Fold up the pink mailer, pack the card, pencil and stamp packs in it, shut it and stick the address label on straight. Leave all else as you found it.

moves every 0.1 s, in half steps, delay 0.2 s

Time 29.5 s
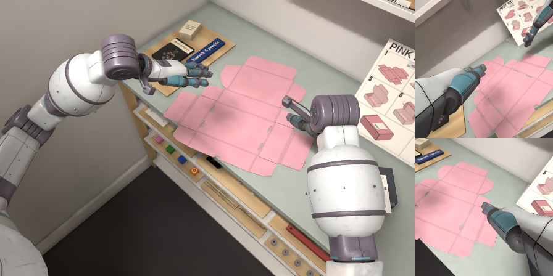C555 R544712385458588477542541581033t572628591i537674624m506690626e553685264 L464693419498600497427497432035t572372592i537323620m506310626e352703405

R507556545 L461550566480508508500
R502570530 L461546565481508506500
R499566519 L461550566483508506500
R497548514 L462552569483510506500
R498526506 L467556567482510508500
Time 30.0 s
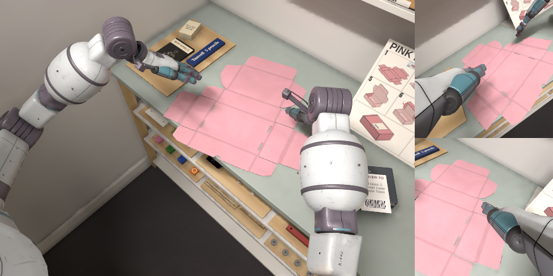C555 R546726399457587476542542580033t572628591i537674624m506690626e545687278 L453707437490597478422479441035t572372592i537323620m506310626e343704403

L473560561482508508500
L486566548482508508500
L497568537482508508500
L501556526487506506500
L503538516494504504500
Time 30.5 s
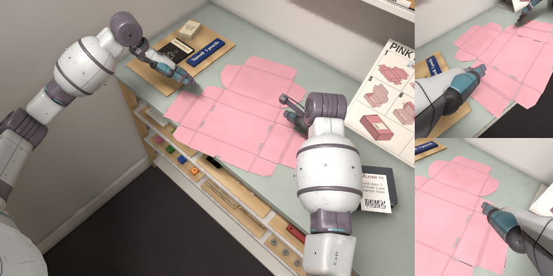C555 R546730400458588477542542581033t572628591i537674624m506690626e544690279 L446723453481590462420463453035t572372592i537323620m506310626e346705403

L501516509499502502500
hold
hold
hold
L500502500
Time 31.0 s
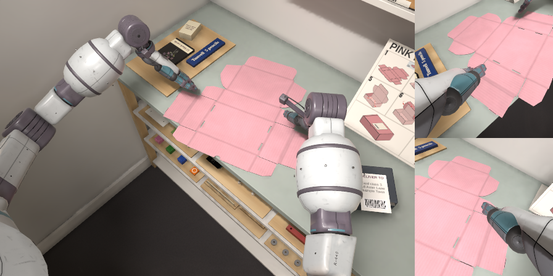C555 R546730400458588477542542581033t572628591i537674624m506690626e544690279 L446730456477588458420459457035t572372592i537323620m506310626e352706403

R500508500 L500508500
R500516500 L500514500
R500520500 L501518498
R500518500 L500516500
L500512500
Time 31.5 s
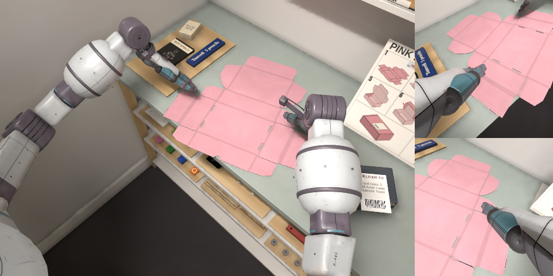C555 R546732400458588477542542581033t572628591i537674624m506690626e544691279 L446732456477588458420459457035t572372592i537323620m506310625e351707403

hold
hold
R501504503 Lm499501501
R498504499 L499506497
R486502493 L493502491493500506500m498501501
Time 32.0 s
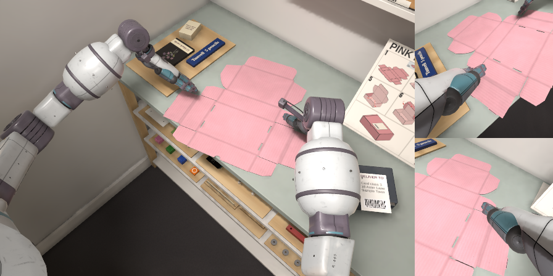C555 R546734400458588477542541581034t572628591i537674624m507690625e544692278 L446733456479589459419461456035t572372592i537323620m507310625e350708402

R472502483497500503500m499499500 L487500484493502508500
R462502471 L486502480m499503504
R455502460m499497502 L486504480
R457502454 L489504483m500504506
R461502449m500499502 L492504486m500505507
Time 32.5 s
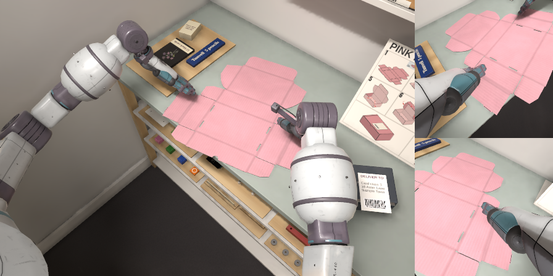C555 R539734395458588477542541581034t572628591i537674624m506691623e545695274 L444733452477588458419459458036t572372592i537323620m506307622e348708402

R464504446m500500501 L494504487m500506507
R464504446 L494504487m500507508
R464502446m500497504 L493504485m500507508
R464502448m500496505 L493506485m500505505
R465504451m499495506 L494506487m500504504
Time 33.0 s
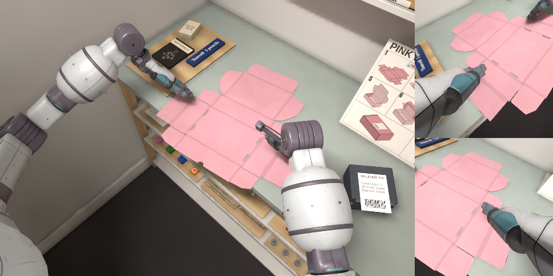C555 R529734381458588478543541581035t572628591i537674624m506692623e549701261 L442732449477588458419459457035t572372592i537323620m506310625e344708401

R467504456 L496504488
R473504462m499495505 L496504488
R477504470m499496505 L497506490
R487504483m499496505 L498506495
R496504494
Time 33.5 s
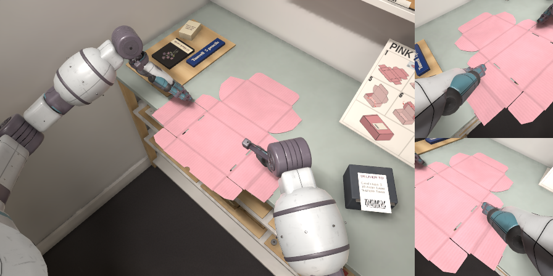C555 R520734369458588478543540581033t572628591i537674624m506690625e550705250 L441732446477588458419459457035t572372592i537323620m506311626e342708400

hold
Lm501504504
R499502502 L498502495
R505492504494508515500 L492486482499502497500
R512480507495518526500 L486470469503506491500
R516474508495522530500m498496504 L481472454507508486500m500499499
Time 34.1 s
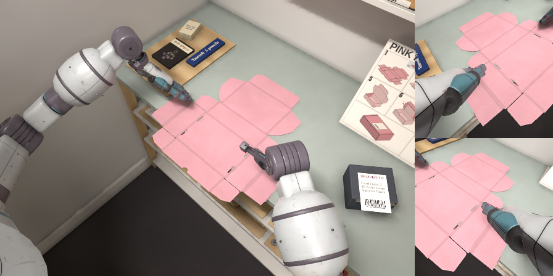C555 R519734368458588478542541581034t572628591i537674624m506690626e551705248 L441732445477588458420459457034t572372592i537323620m506311626e341709400

R518474509495522532500 L479490441508506484500m500497497
R517474511496522528500 L481508431508506484500e410488467
R516474510497520526500m500503497 L480518427508506484500m500498498e407482464
R516476508497518525500m501504496 L481522425508506484500
R519478507498518523500 L482524427506506483500
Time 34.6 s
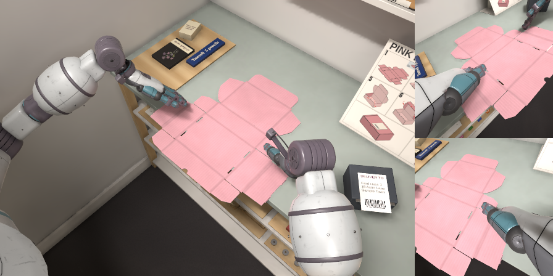C555 R522727370434574485545554571031t572628591i537674624m505685630e550707249 L437729432486593467413473460034t572372592i537323620m507311627e324707394

R517478506499518521500 L485522431506506483500
R518480509499518521500m500501499 L485522431508506484500e441514451
R518480509501516522500 L486522429508506484500e463562433
R520480509500518523500 L486524427508506484500e475592416
R523478513499520527500 L484528422509506482500e471582406
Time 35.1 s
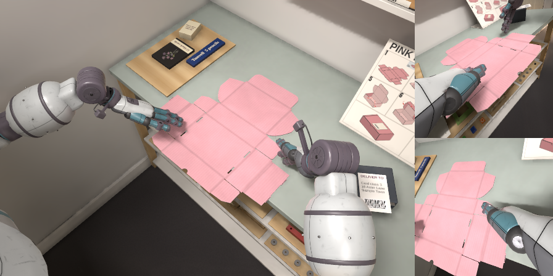C555 R526720373418558497543565563033t572628591i537674624m506689626e549709249 L433735413499597476407490463035t572372592i537323620m507311626e304706382

R527480514498522529500 L488534417509508482500e464564406
R528478517498522529500 L499540421511508483500
R528480517498522529500 L513546430511508483500
R530484517498522529500 L527554439509506482500
R532486518498522529500e496508499 L529552455507506486500
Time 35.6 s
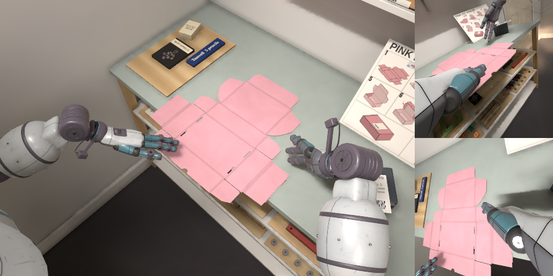C555 R532713377407536513537576554034t572628591i537674624m506690626e548711249 L430743392515598485405510469035t572372592i537323620m507311626e295726357

R533486521499522527500 L517530476505504493500
R535486521499524527500
R532490523498524529500
R532494523498524529500
R532494523500522530500
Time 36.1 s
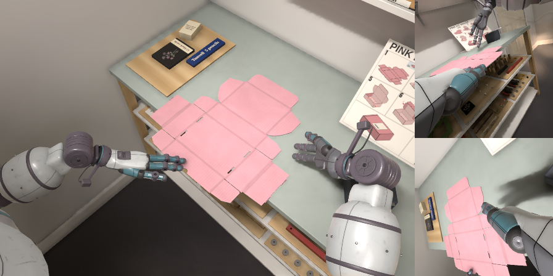C555 R541707383406511532526585546034t572628591i537674624m506690626e546714250 L436752383524596490406521474035t572372592i537323620m507311626e295735345

R534496523500522530500
R536498524498524529500
R534498523498524529500 L500502500
R535500521498524529500 L500510500
R535502521498524529500 L500518500
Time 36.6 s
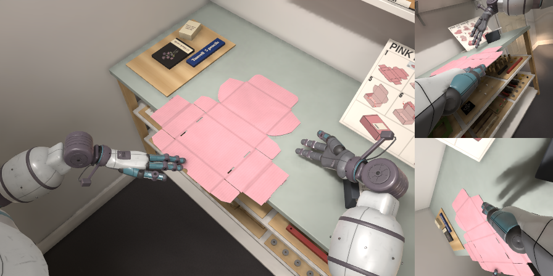C555 R551705391415487552510591540034t572628591i537674624m506690626e543718252 L436752383524596490406521474035t572372592i537323620m507311626e295735345

R537502520498524529500 L501520503
R537502520500522530500 L503522503
R537504520500522530500 L505522504m499500501
R535506519498524529500 L505520504
R536506518498524529500 L504518506
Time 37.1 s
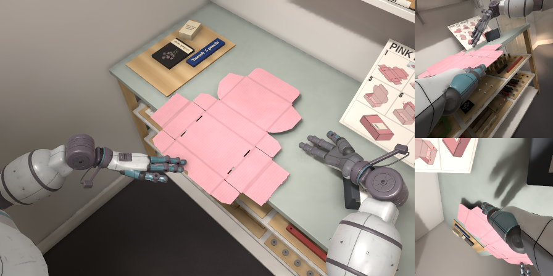C555 R562704397435467568493592538034t572628591i537674624m506690626e539722253 L436756383525596490406521474035t572372592i537323620m507310625e295736344

R525508524498520523500e490510505 L505514504m499503503
R501512545500512513500e488502526 L504508501m498504504
R475510561
R461512565503500503500 Lm499499498
R459510559505500504500
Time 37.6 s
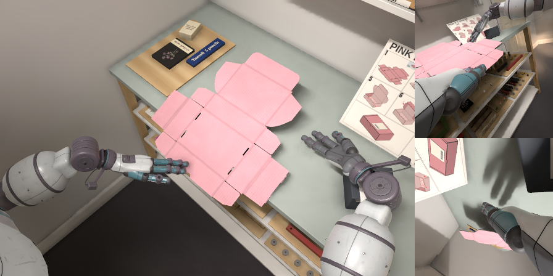C555 R570705405456456578480590540034t572628591i537674624m506690626e536725256 L437760384525596490406521474034t572372592i537323620m506311627e296737343

R457510552507502505500 Lm500498497
R455508547509502505500 L500500500m500499498
R453508547509500505500
R452508549509500505500 Lm500501500
R451508546508500507500 Lm500499499
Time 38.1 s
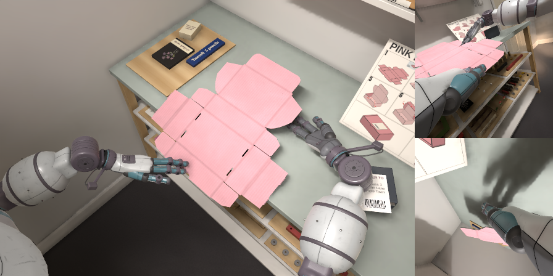C555 R558708420458450576477586545034t572628591i537674624m506690626e528728269 L437760384525596490406521474035t572372592i537323620m506310625e296737343

R460506539508502507500 Lm500498499
R480502520 Lm500498498
Lm499501501
Lm499502503
Lm499502502
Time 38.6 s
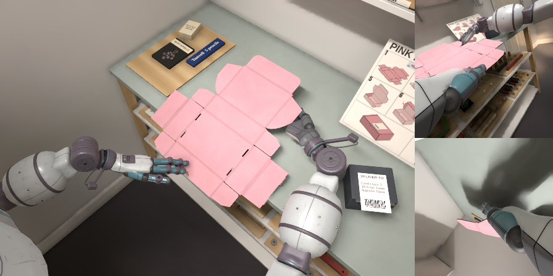C555 R547709431461442572473582551034t572628591i537674624m506690626e520731277 L437760384525596490406521474036t572372592i537323620m507308623e296737343

L501490503m500502503e506504502
L508460503m500502503
L518442509
L528452521m500501501
L541468534
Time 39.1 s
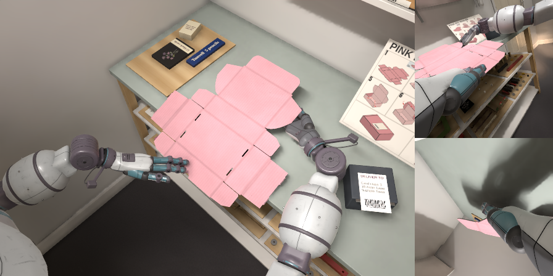C555 R548709430461443572473582551034t572628591i537674624m506690626e520731277 L438757384525596490406521474035t572372592i537323620m506310625e297737345

L556480546m500500499
L564482553m500499499e570512558
L563486555
L556494546
L537512533
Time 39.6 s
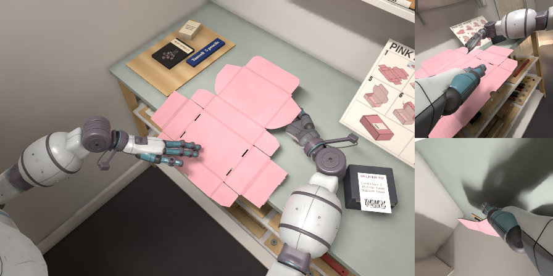C555 R548709430461443572473582551034t572628591i537674624m506690626e520731277 L450748394524597489406520474035t572372592i537323620m506311626e310737360

L522536521
L513564511
R501498496m500501498 L508570507
R509492486496500499500e517494483 L504550501m498503504
R510484478498496495500m500500499e523492477 Li500501501m497505506
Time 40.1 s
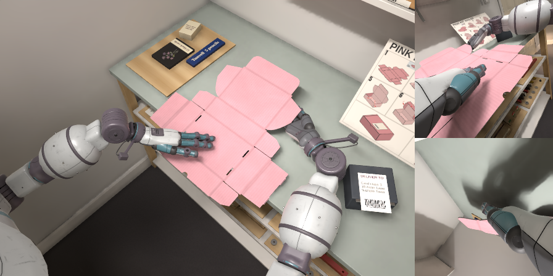C555 R548709430461443572473582551034t572628591i537674624m506690626e520731277 L460753403525596490406522474037t572372592i537323620m508307621e320741364

R498474476504488489500m500499501 L501520498i499502502m496508511
R480470478511482483500 Li499502503m495510513
R476468478516478480500m500498502 Li499504505m495513516
R477474477516476480500m500499502 Lm494513516
R477478477516474478500m500499502 Li499505505m494515518
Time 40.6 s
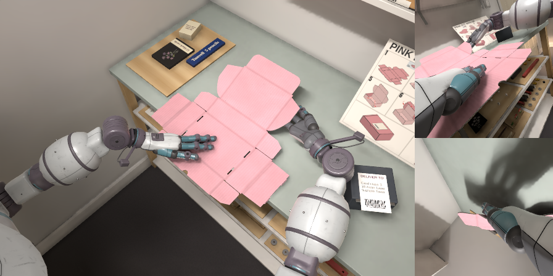C555 R546703424451444567476582552034t572628591i537674624m506690625e524729274 L461757403530595492407527475041t572372592i538320616m509302614e319743360

R475480474516474478500i500503495 Lm494517520
R475480474516474478500m499498502 Lm494518521
R474484473516474478500 Li499504505m493519521
R474486473516474478500 Lm494519521
R474492471519476477500 Li500504505m494518519
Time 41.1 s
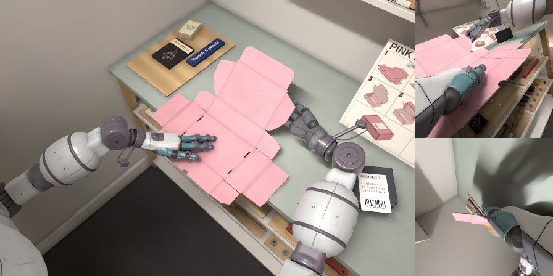C555 R539697416427447544479578560034t572628591i537674623m507690625e526724277 L461757403531595492407528475038t572372592i537322618m508304618e319743361

R472496471519476477500 Lm494519519
R477500475515480482500 Lm494520520
R488500487508490490500 Lm494521521
Rm498499501
Lm494521521
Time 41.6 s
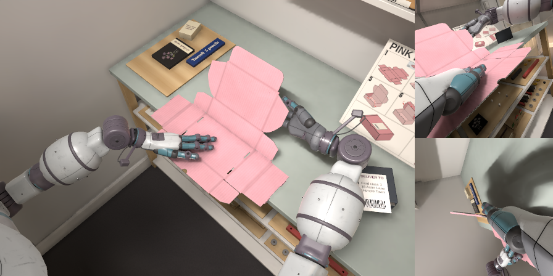C555 R531695407411458518481571568033t572628591i537674623m507689626e528720280 L461757403531595492407528475037t572372592i537323620m507306621e319743361

Rm497499501 Li501503503m494522521
R495504496501496498500 Lm494523522
R483508483509490488500 Lm494524523
R474514471516486480500 Li502503503
R472518466519482477500i501503496 Lm494525523
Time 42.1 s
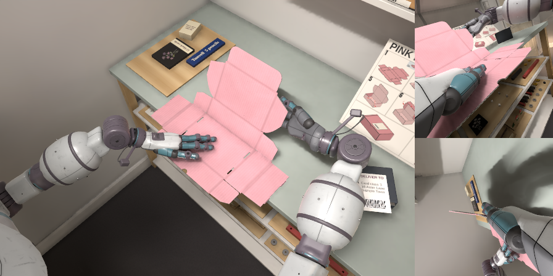C555 R530696405409461514482569570033t572628591i537674623m507689626e528720280 L461757403531595493407528475036t572372592i537323620m506307621e319743361

R472520466519480477500m497499502 Lm494526524
R473522469519480477500i500503495e508498490
R477524470519482477500i500504494e510496489 Lm494527525
R481524472519482477500i500504494m498499501e516490487 Lm494528525
R480530473519480477500i500504493e520486486 Lm495529525
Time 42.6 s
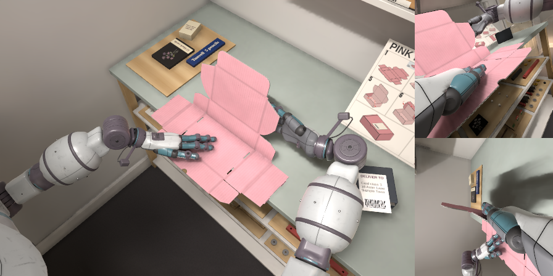C555 R522701395402482494484558580034t572628591i538674623m506691625e529721277 L461756403531595493407529475036t572372592i538324621m506308622e319743361

R484532475519480477500i500504493e514490490 Lm495529525
R483534477517482476500i500503493m498498503e507498494 Li500501502m495530526
R480540478515484476500i500503493m498497504e504504489 Li500501501
R479540477514486473500i500502494m498497503 Li500499500m495530526
R479530477514486473500i500500499 Lm495531526
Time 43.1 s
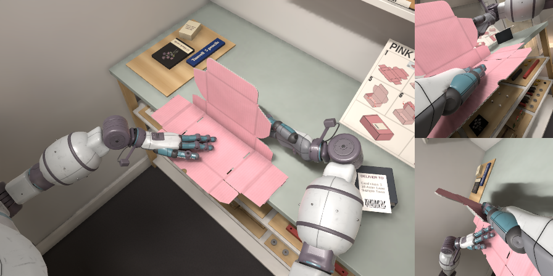C555 R517710386403508477483546587037t572628591i538678618m506693622e532719273 L461756403531595493407529475035t572372592i538324621m506309623e319743361

R479522477512486474500i500500502m497497503 Li500499499
R480522478512486474500i500500502m496494507 Li500498498m495531527
R480524480512486473500i500499503m496493508 Li500498497m495532527
R482528480513486471500i500498503m496492509 Li499498498
R485532482513486471500 Li500497496m495532527
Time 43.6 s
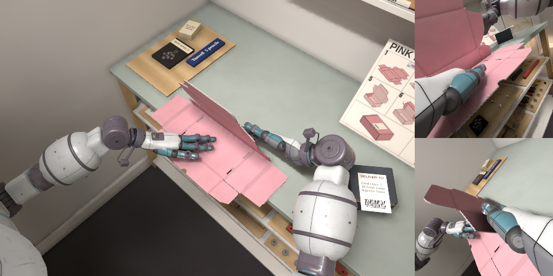C555 R512718379412536470483536592037t572628591i538679616m507692622e534721267 L461756403532595493407529476035t572372592i538324621m506309624e319743361

R487534483512486473500m497494507 Li500497496m495533527
R490530486511488476500
R496518492 Li500501501
R498510499497498497500 Lm496534527
Rm496493507 Lm496534527
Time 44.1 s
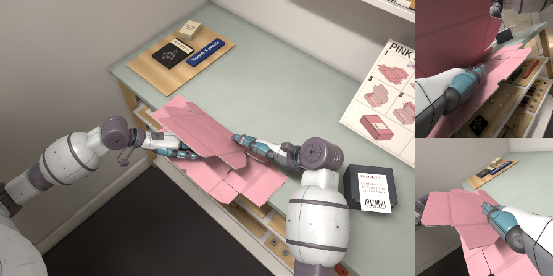C555 R509726374427561469481526595036t572628591i538677619m507691625e536722262 L461756403532595493408529476036t572372592i538321617m506309624e319743361

hold
Rm496493507 Lm496534527
hold
R499504502m495493508
R500500504492502505500m495492508
R505488510486506516500
R509480516480510525500
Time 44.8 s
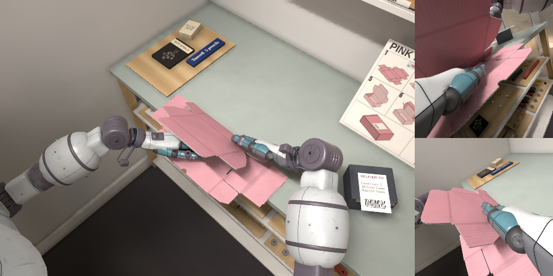C555 R509727374428562469481525595035t572628591i538677619m507690624e536723261 L461756403532595493408529476035t572372592i538322619m506310625e319743361

R513476522477510528500m497493507 Lm496534527
R515476523478512530500
R516478525481512529500m499496505
R517482523481512529500m501498503 Lm496534527
R518482526481512529500m501500501
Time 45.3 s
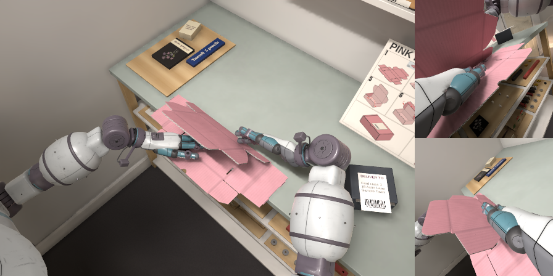C555 R511720378414541469483534592032t572628591i538677619m503684631e534722266 L461756404532595494408529476035t572372592i538322619m506310625e319743361

R520482527481512527500m502500500
R518478526484510526500m502503497
R516472525485510524500m502503496e498488516
R516468525483512524500m502501498
R518470526483516524500m502502498
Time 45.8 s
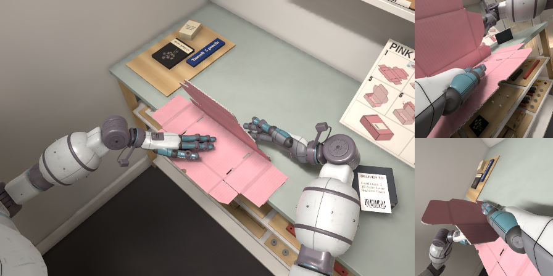C555 R516713384404513474482544588033t572628591i538677619m504685631e532721272 L461756403532595494408529476035t572372592i538322619m506310625e319743361

R516474527481516523500
R517476530478516524500m501502499 Lm497534527
R518476532481516523500m500500499
R527492520486512514500
R542524490498502495500m499496504 L494528498
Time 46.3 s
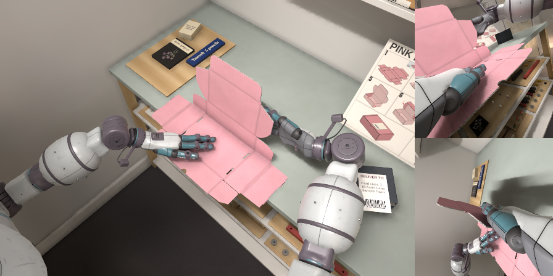C555 R520703392401489487483555582035t572628591i538677619m507690626e532719275 L461756403532595494408529476035t572372592i538322619m506310625e319743361

R556548463510494478500m499500500 Lm496534527
R558546451514490473500m499500500
R558530447513488471500m500505493
R556514440513488471500e537472464
R556502433513488471500
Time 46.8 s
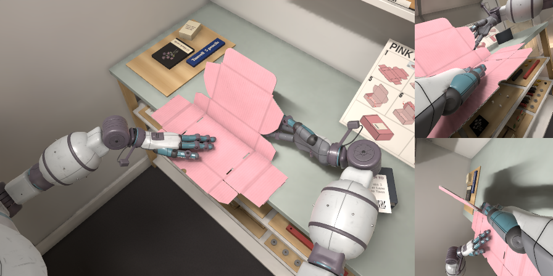C555 R532709387401495488488555582032t572628591i538677619m506685632e535716273 L461756404532595493408529475035t572372592i538322619m507310625e319743361

R552498434515488471500 Lm495534527
R537494441513490475500
R512488445511490476500
R488480445511490476500
R470470436512490474500
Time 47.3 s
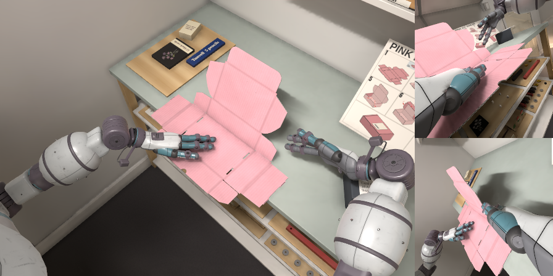C555 R545711369405523480493547588033t572628591i538677619m506685631e544711261 L461756404532595493408529475035t572372592i538322619m507310625e319743361

R458462429512488473500e519506420
R455460426515488471500
R463466437513490475500
R482484468507494488500
R495498496
